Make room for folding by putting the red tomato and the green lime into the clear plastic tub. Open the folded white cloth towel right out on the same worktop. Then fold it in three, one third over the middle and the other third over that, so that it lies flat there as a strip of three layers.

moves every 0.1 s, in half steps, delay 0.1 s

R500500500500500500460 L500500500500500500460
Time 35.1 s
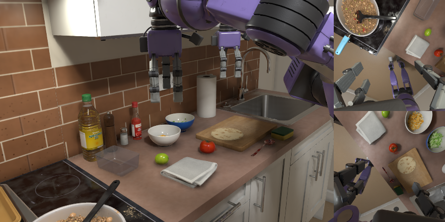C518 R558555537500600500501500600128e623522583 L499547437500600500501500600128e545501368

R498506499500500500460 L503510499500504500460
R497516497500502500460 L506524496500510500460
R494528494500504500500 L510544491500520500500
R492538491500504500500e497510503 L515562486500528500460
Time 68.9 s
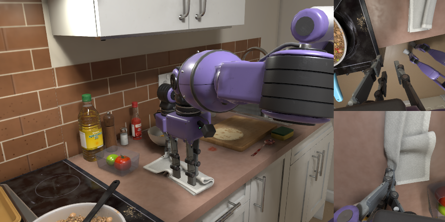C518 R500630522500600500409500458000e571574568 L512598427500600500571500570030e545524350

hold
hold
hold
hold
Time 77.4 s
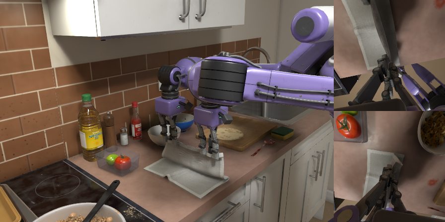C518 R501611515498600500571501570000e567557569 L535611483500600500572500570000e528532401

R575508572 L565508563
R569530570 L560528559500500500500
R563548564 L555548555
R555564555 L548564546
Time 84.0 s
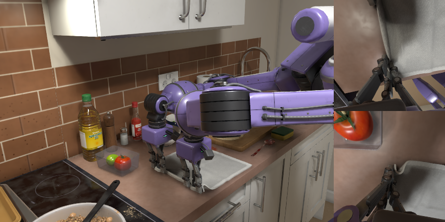C518 R489634502499600500573501568000e555572555 L519634468500600500574500567000e528545389

hold
R501486504 L503486503
R507468511501502498500 L510470508
R523456525 L526458522500498500500e500470517
R539456539 L544458538e500470532
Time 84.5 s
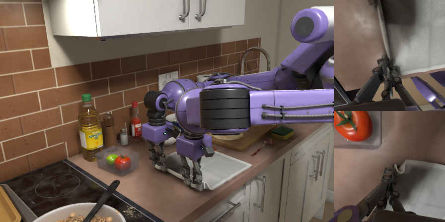C518 R489631503500600500574500568000e555570556 L520631469500600500574500567000e528543389

R553470556 L556472551e498482548
R563490564 L565490558e498496556
R561510561 L563510558e499508559
R553520554 L556522551e501514558
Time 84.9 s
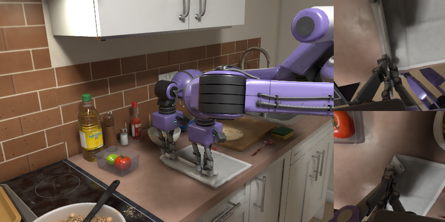C518 R500624514500600500574500567000e566565567 L531624480500600500573500568000e527538399

R539526541 L543528536
R525526526 L526526522
R511516512 L512518508
hold
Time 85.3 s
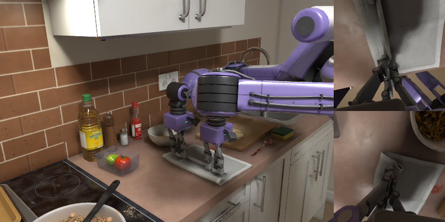C518 R509629522500600500574500567000e576562574 L541629488500600500574500568000e528542409

L501502498
R499500504
R499500504500500500529 L501502498501500498529
hold
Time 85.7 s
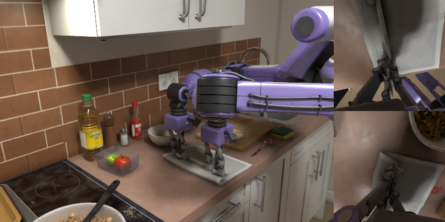C518 R510630523500600500574500567000e576562574 L541630489500600500573500568000e528542410

hold
hold
hold
hold
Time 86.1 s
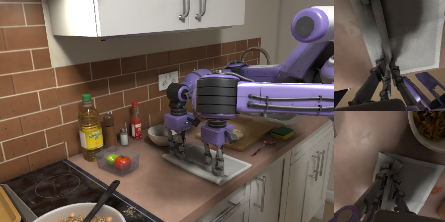C518 R509630523500600500574500567023e576562574 L541630488501600500573499568015e528542409

hold
hold
R502498501 L499496502
R503482503 L503480503
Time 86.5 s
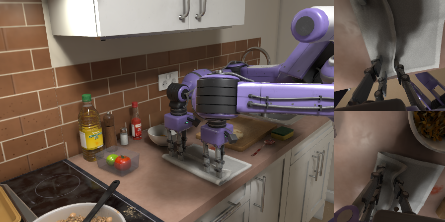C518 R509630523500600500574500567029e576562574 L541630488501600500573499568029e528542409

R508462507 L508462509
R526448522 L524448523
R544448538 L545448541
R561470557500498500500 L562468559
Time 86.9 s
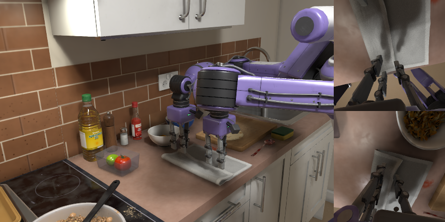C518 R513621527500600500574500567029e580557577 L545621492501600500573499568029e528538411

R572494567 L570494568
R574504568 L571506569
R570504562 L566504565e525502581
R555502549 L553504550e524500565
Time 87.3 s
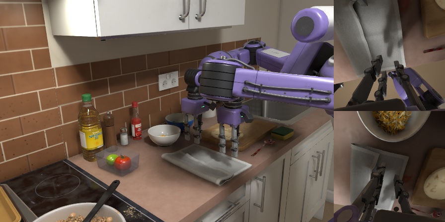C518 R529619541500600500573500568029e597541583 L560619507501600500573500568029e532537427

R537502534 L537504534
R518502517 L517500519
L504500506
R500500500
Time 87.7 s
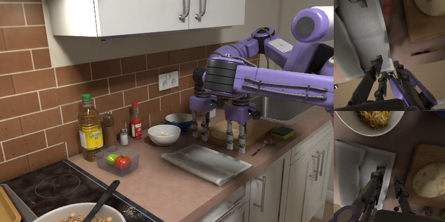C518 R536620547500600500573500568029e606528583 L567620513500600500574500568029e536537438

hold
R500502500 L500504500
R500518500 L498520499
R499536502 L496536499
